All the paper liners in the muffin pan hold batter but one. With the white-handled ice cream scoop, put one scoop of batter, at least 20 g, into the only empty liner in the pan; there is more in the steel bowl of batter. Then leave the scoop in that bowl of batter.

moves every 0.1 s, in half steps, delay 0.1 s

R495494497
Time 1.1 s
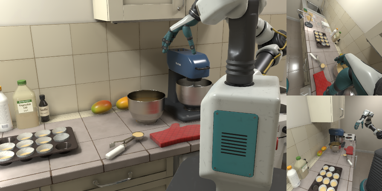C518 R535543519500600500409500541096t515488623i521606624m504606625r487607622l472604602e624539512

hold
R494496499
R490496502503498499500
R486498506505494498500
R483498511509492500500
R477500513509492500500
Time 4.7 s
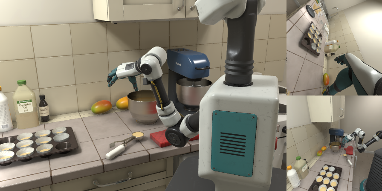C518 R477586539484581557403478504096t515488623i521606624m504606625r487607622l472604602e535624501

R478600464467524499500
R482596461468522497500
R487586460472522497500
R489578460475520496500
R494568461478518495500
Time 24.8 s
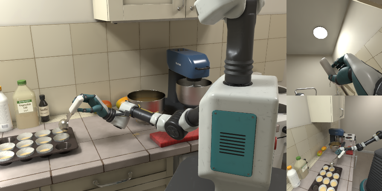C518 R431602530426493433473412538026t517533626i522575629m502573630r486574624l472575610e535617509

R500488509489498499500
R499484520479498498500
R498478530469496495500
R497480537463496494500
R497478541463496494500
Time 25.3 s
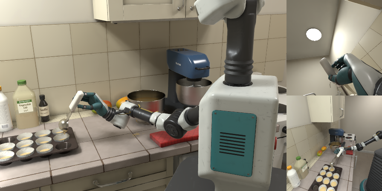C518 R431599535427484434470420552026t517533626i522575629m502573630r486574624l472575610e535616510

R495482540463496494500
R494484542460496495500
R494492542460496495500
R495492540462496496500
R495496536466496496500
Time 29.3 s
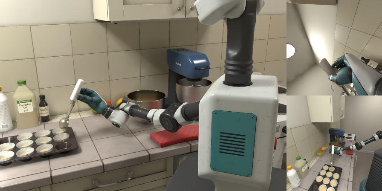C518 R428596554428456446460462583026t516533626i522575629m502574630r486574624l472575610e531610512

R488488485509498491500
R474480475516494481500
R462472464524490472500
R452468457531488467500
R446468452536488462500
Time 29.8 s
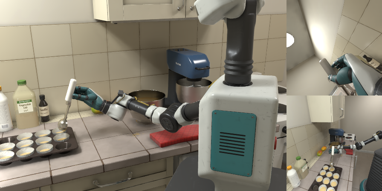C518 R421594549426475437450458576026t516533626i522575629m502574630r486574624l472575610e531610512

R444474448538488461500
R443480445541488460500
R446486443543488461500
R446488438545488461500
R452498437545488461500
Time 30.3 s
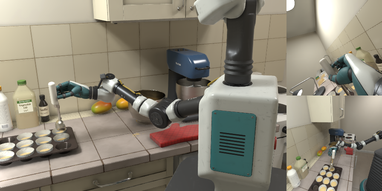C518 R407591536434522429428456554026t516533626i522575629m502574630r486574624l472575610e520603508

R457504435546488463500
R460512434546488463500
R464516434547488466500
R468520436549488467500
R474526437551488468500
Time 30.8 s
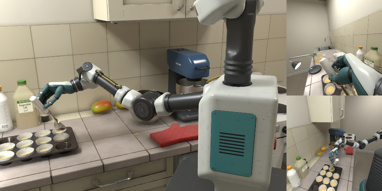C518 R396596520455567441411466529026t516533626i522575629m502574630r486574624l472575610e505591498

R480530440550488470500
R485534442550488470500
R494536452550492470500
R502534465550496470500
R521520499546510472500
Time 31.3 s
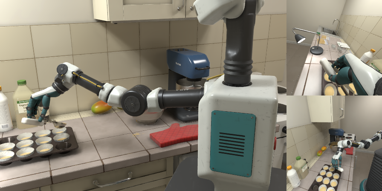C518 R393607508482595473402484509026t516533626i522575629m502574630r486574624l472575610e494580484

R538498540537526476500
R554480578524542485500
R559464599511548492500
R564456610504550497500
R564452615500550500500
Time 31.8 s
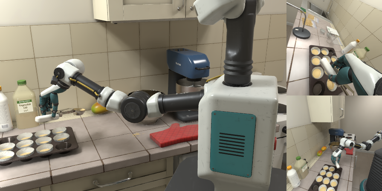C518 R404605525494600497406496535026t516533626i522575629m502574630r486574624l472575610e494585480

R566456611497548501500
R567458609496544503500
R572462608497542505500
R575466607497542505500
R578468606498542508500
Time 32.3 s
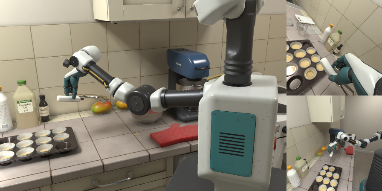C518 R421595554490600498428495569026t516533626i522575629m502574630r486574624l472575610e499583492

R579470604498540508500
R581474603497540510500
R584474603499540511500
R590474601500540513500
R592476595500538513500
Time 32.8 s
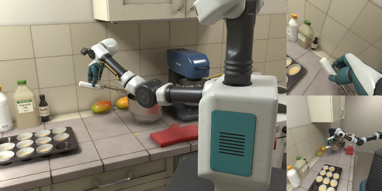C518 R441589582481598500457492590026t516533626i522575629m502574630r486574624l472575610e507581505

R595478595502538514500
R597478591502536514500
R600480588502536517500
R603488583505536521500
R593512560508528527500
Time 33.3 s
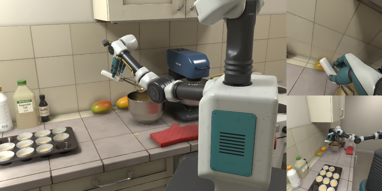C518 R465585606469595509490488599026t516533626i522575629m502574630r486574624l472575610e519581517

R584536533510520532500
R573554511512512533500
R564562495511506531500
R552566482510502528500
R542566477508500520500
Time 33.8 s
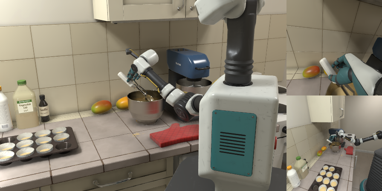C518 R483597613447582522508479597026t516533626i522575629m502574630r486574624l472575610e547603524

R533560479503498511500
R524548485502498505500
R518538491
R510522494
R507512495
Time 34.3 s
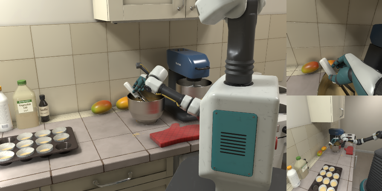C518 R489610610440577524509477597026t516533626i522575629m502574630r486574624l472575610e570611524

R505504496
hold
hold
Rt499510497i500496499m500495499r500498500
Rt500502500i500499500m500499500r500499500
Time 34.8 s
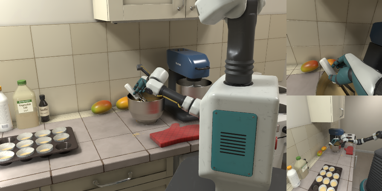C518 R490612610441577524509477597026t516533626i522575629m502574630r486574624l472575610e572611523

Rt500499500i500502500m500502500r500502500l500502500
Rt500498500i500504500m501503500r500504499l500504500
Rt499495498i499505499m501503498r501505499l500507500
Rt499487497i499509497m502507496r501511497l500514499
Rt499474496i499515496m502516493r501517498l500521495
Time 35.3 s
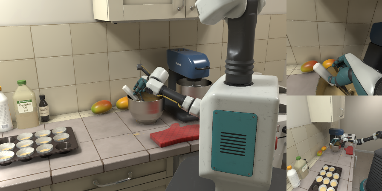C518 R490611610441577524509477597037t516526626i522578628m503579630r486580624l472580610e572611523

R499498497t499468498i500523497m501523496r501524499l500519494
Rt499474499i500521498m500522498r501520499
Rt499484499i500513499m500511500l500507496
Rt500494499i500504500r500504499
Rr500499500
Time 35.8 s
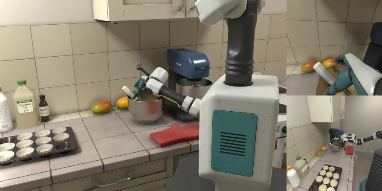C518 R490612610441577524509477597096t515490624i521605624m504605625r487607622l472602603e572611523

Rr500498500
hold
R502494496l500499501
R505488496
R510480494
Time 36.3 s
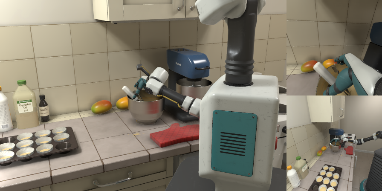C518 R490612610441577524509477597096t515489623i521603625m504605625r487605622l472604602e572611523

R519466490
R524450488
R524436488
R521428491
R512426495
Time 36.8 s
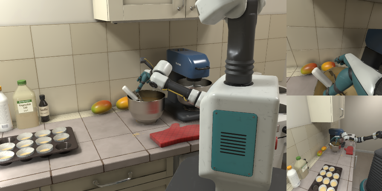C518 R495601608441577524509477597096t515489623i521603625m504605625r487605622l472603603e579605527

R504426497
R501432498
R499442497
R501458498
R501472498
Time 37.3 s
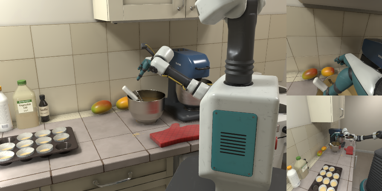C518 R495585608441577524509477597096t515489623i521603625m504605625r487605622l472603603e577598530

hold
hold
hold
hold
hold
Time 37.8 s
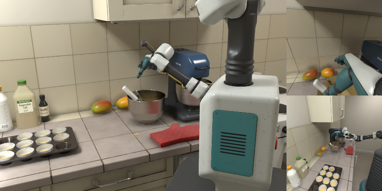C518 R496583608441577524509477597096t515489623i521603625m504605625r487605622l472603603e575598530

R499496497
hold
R499496497
hold
hold
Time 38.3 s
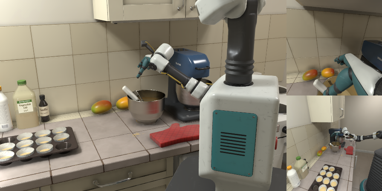C518 R495583608441577524509477597096t515489623i521603625m504605625r487605622l472603603e575598530

hold
hold
hold
hold
hold
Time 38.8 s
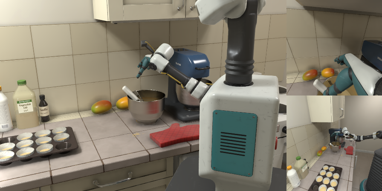C518 R495583608441577524509477597096t515489623i521603625m504605625r487605622l472603603e575598530

hold
hold
hold
hold
hold
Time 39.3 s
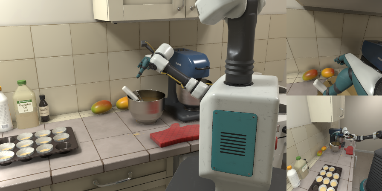C518 R495583608441577524509477597096t515489623i521603625m504605625r487605622l472603603e575598530

hold
hold
hold
hold
hold
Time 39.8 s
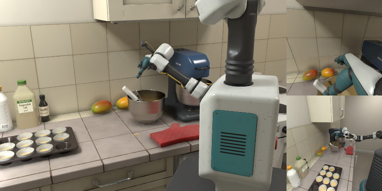C518 R495583608441577524509477597096t515489623i521603625m504605625r487605622l472603603e575598530

hold
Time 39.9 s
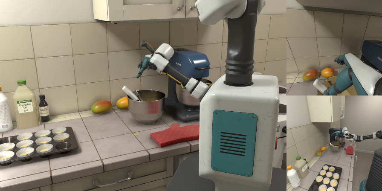C518 R495583608441577524509477597096t515489623i521603625m504605625r487605622l472603603e575598530

hold
hold
hold
hold
hold
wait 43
done
